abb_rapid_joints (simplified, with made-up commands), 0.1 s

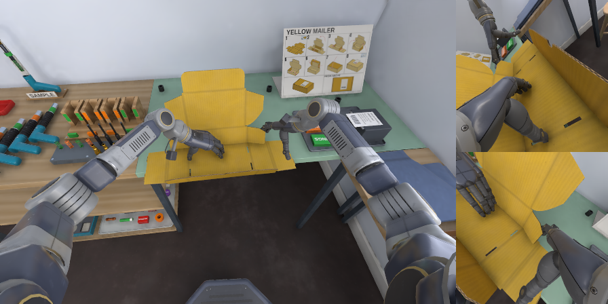R joints 37 56 -62 59 67 -67 -8, 598 -193 805, -25 19 -95, 90 40 -16, 96, tips 15 -37 106, 20 130 107, 4 130 108, -13 131 105, -30 124 85. L joints 23 59 -72 51 89 -61 -73, 586 61 774, 12 -2 -99, -7 100 -3, 96, tips 15 13 122, 21 -106 124, 4 -106 125, -13 -107 122, -28 -103 103. Torso joints 545. Base. Camera 106 -4 1400, 62 -3 -78, -4 -100 0
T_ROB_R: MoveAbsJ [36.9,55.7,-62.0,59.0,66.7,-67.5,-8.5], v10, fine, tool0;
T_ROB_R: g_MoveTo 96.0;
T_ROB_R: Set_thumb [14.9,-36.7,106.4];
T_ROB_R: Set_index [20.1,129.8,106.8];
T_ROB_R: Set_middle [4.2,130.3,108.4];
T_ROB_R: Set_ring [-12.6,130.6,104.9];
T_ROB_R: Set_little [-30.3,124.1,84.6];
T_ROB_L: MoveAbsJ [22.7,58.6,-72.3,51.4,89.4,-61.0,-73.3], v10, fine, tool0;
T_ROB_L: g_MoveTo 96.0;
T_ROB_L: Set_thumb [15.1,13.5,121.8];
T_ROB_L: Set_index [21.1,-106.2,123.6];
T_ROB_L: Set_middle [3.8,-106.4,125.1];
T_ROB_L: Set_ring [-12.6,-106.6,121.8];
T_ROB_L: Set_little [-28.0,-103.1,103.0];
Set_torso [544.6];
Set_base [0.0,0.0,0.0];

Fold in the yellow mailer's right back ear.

T_ROB_R: MoveAbsJ [38.9,54.7,-64.4,68.2,64.8,-71.0,2.7], v400, fine, tool0;
T_ROB_R: Set_thumb [14.8,-36.8,106.3];
T_ROB_R: Set_index [21.4,129.8,106.8];
T_ROB_R: Set_middle [4.1,130.2,108.4];
T_ROB_R: Set_ring [-12.7,130.8,104.8];
T_ROB_R: Set_little [-30.5,125.4,83.7];
T_ROB_L: MoveAbsJ [20.9,58.5,-72.9,48.7,89.2,-61.6,-74.6], v150, fine, tool0;
T_ROB_L: g_MoveTo 89.7;
T_ROB_L: Set_thumb [11.0,6.4,123.1];
T_ROB_L: Set_index [21.2,-106.8,124.0];
T_ROB_L: Set_middle [7.9,-102.0,127.2];
T_ROB_L: Set_ring [-12.5,-105.7,121.8];
T_ROB_L: Set_little [-27.9,-104.2,102.1];
Set_torso [542.6];
Set_base [0.1,0.0,0.0];
